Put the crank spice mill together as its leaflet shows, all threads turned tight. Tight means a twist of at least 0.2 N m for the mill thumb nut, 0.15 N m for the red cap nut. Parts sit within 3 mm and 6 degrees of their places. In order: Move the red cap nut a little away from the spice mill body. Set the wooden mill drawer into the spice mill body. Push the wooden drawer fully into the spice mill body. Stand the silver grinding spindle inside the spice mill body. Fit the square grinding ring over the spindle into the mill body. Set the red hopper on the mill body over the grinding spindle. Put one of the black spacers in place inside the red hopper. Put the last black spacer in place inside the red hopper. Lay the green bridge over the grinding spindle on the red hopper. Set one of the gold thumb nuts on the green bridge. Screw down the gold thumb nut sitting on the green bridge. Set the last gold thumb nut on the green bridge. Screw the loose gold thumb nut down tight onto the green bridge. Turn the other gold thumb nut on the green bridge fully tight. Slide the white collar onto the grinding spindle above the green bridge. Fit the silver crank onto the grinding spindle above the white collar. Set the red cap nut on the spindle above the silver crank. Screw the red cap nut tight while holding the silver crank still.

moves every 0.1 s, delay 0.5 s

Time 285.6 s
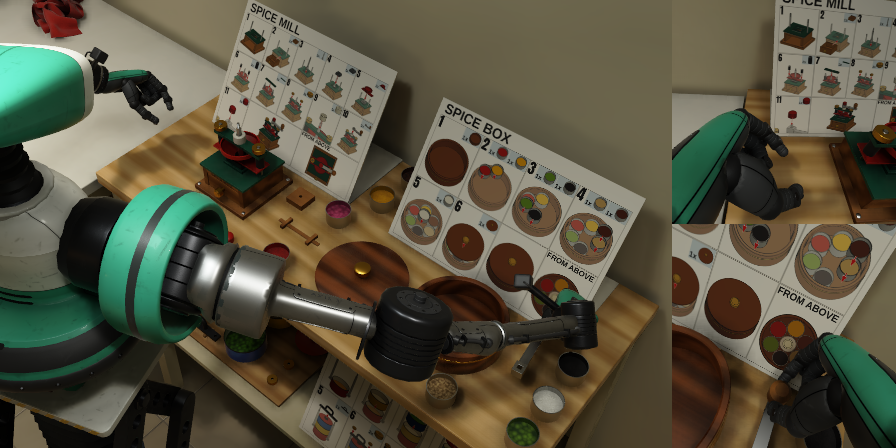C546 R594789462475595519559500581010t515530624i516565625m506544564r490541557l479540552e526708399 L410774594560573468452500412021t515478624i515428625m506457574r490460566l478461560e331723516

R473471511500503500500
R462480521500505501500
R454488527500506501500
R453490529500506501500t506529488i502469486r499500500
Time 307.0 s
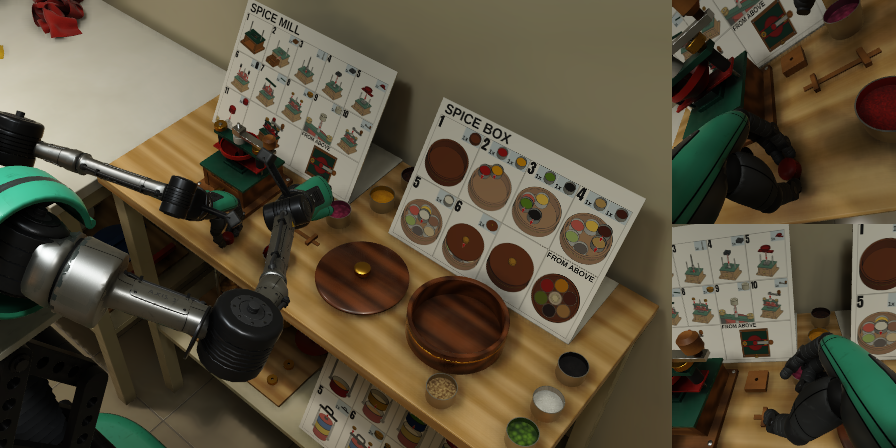C546 R484775529461573556582500557024t516520624i515574625m506543574r490540566l479539559e472718407 L448802529500600500455500411021t515472625i524436626m507435625r490460566l479461560e356742533

L500488500r500500497l500500498
L500485500r500500497l500500498e501494506
L500485500
L500490500r500499497l500499498
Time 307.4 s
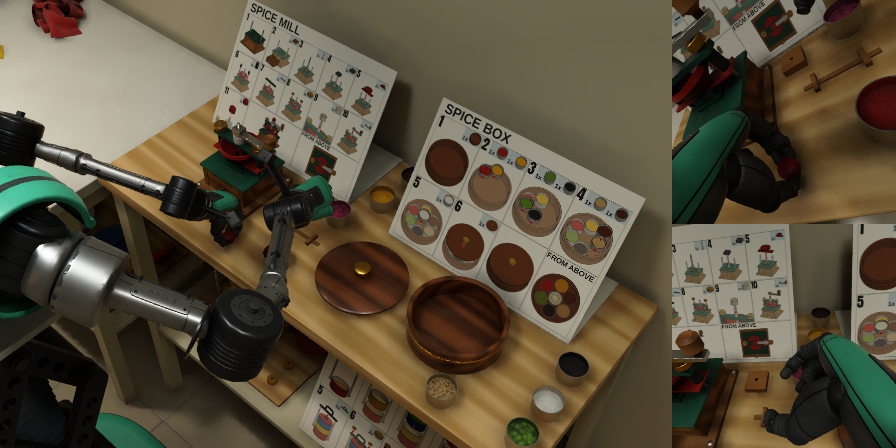C546 R484775529461573556582500557024t516520624i515574625m506543574r490540566l479539559e472718407 L448802529500600500455500411018t515469624i524437625m507436625r490460563l479460556e356742533

R500500500
hold
Lr500499499l500499499
hold
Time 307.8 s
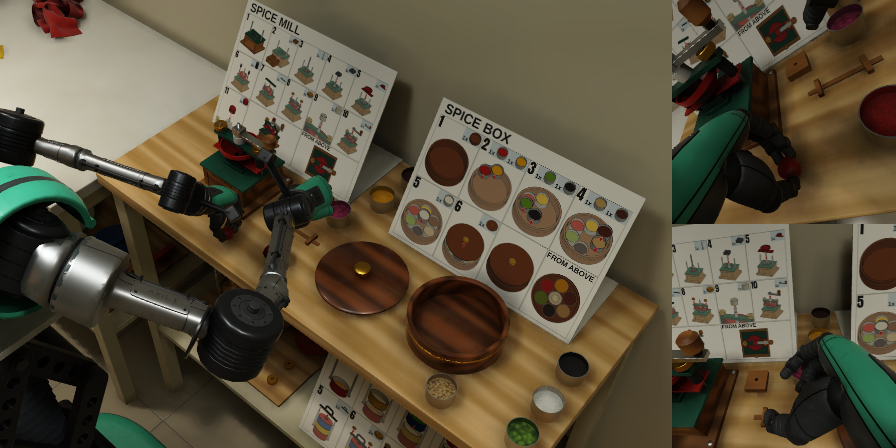C546 R484775529461573556582500557024t516520624i515574625m506543574r490540566l479539559e472718407 L448797529500600500455500411018t515469624i524437625m507436625r490460559l479460554e356741535

L498494502
L495483505500499500500r499499499l500500499
L491470511
L489461515500498499500
L490456520500498499500
L494455524499498499500e494484519
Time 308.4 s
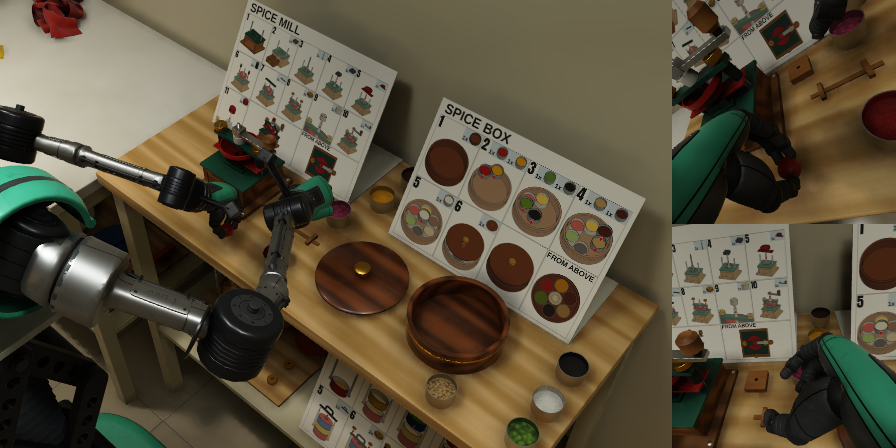C546 R484775529461573556582500557024t516520624i515574625m506543574r490540566l479539559e472718407 L448796529500600500455500411018t515469624i524437625m507436625r490458557l478458552e356740535

L499458529499498500500e498481518
L504461533500498500500
L509464535500498500500
L513467538500498499500
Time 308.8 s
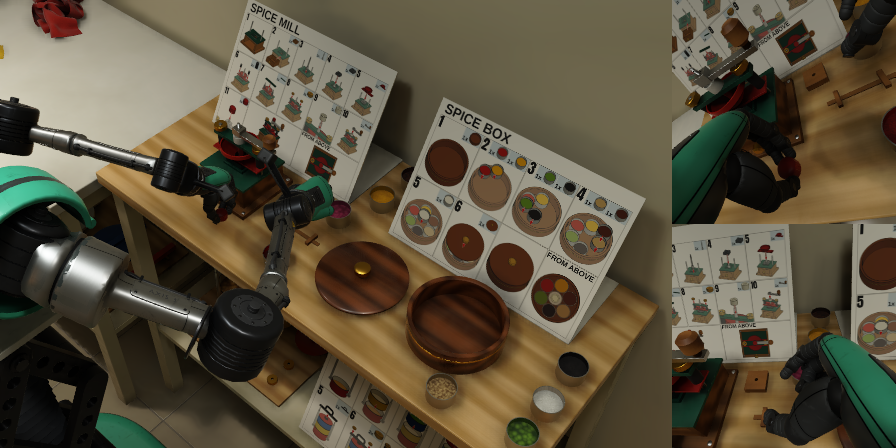C546 R484775529461573556582500557024t516520624i515574625m506543574r490540566l479539559e472718407 L445784533501600500457501410018t515469624i524437625m507436625r490457556l478458551e352738541

L516470539500498499500
L516473541500498499500
L514481538500498499500
L511493532500498499500
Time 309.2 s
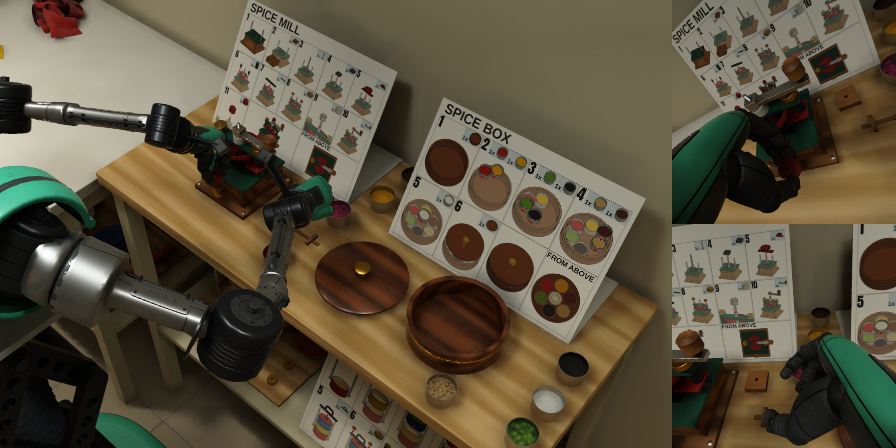C546 R484775529461573556582500557024t516520624i515574625m506543574r490540566l479539559e472719407 L445768545502600500459500409018t515469624i524437625m507436625r490457556l478458551e352730547

L507502522
hold
hold
hold
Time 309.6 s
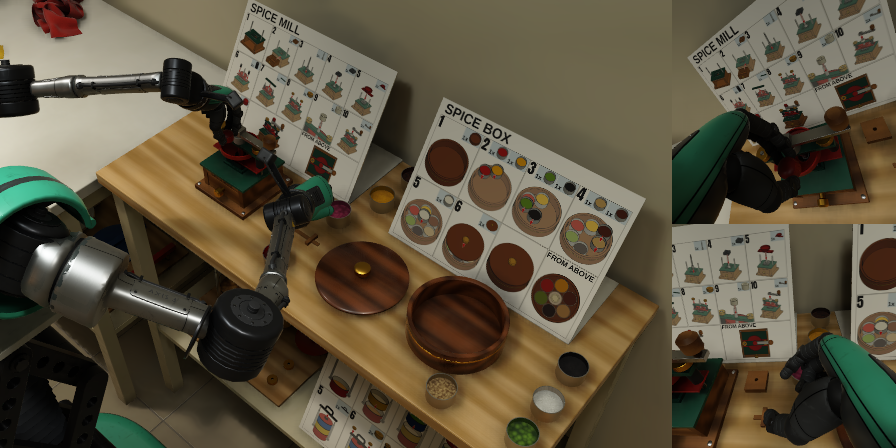C546 R484775529461573556582500557024t516520624i515574625m506543574r490540566l479539559e472719407 L450757559503600499461500408018t515469624i524437625m507436625r490457556l478458551e356725549

L499500500
hold
hold
L500503502500499500500
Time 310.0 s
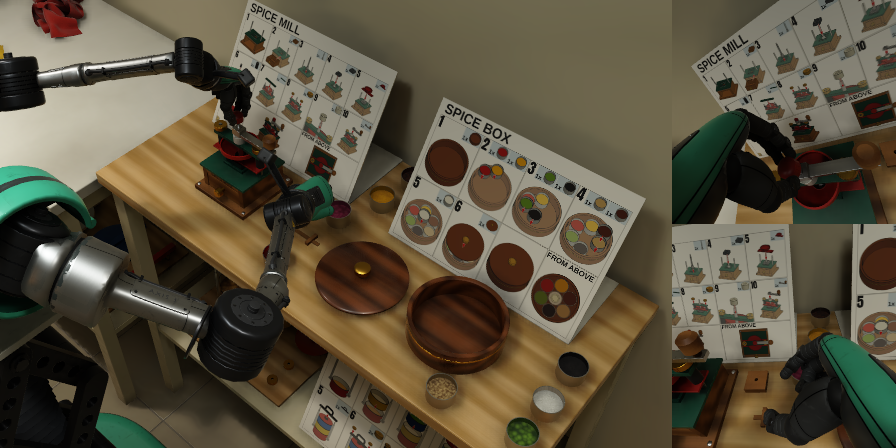C546 R484775529461573556582500557024t516520624i515574625m506543574r490540566l479539559e472719407 L454756568503600499463500407018t515469624i524437625m507436625r490457556l478458551e358722549

L500506504501498500500
L500505504e501498501
hold
hold
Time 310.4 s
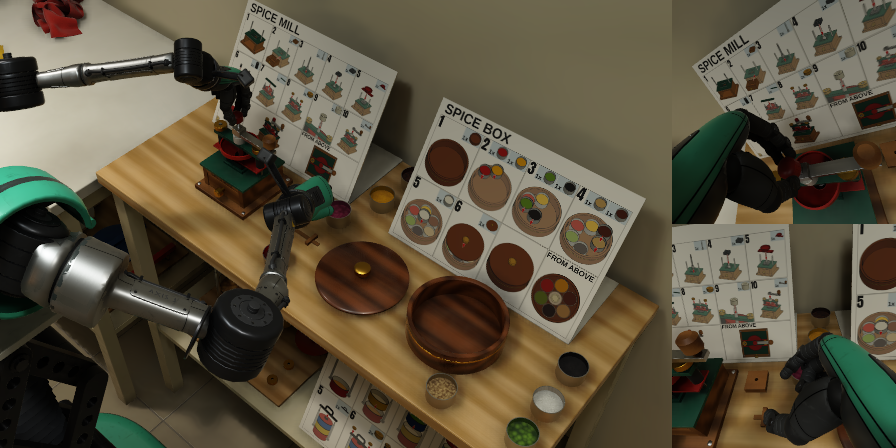C546 R484775529461573556582500557024t516520624i515574625m506543574r490540566l479539559e472719407 L454756568503600499463500407018t515469624i524437625m507436625r490457556l478458551e358722549

L500500499
hold
hold
hold
